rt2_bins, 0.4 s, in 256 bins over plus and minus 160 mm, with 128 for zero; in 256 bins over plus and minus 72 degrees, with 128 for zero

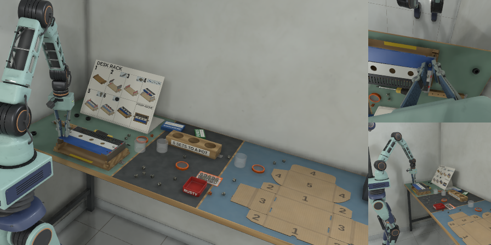R 428 126 91, 1 -1 -100, -40 92 -1, 17. Base. Camera -780 -921 962, 83 33 -45, 41 -91 9

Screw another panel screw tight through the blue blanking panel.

0 128 128 128 128 128 209 224 128 128 128
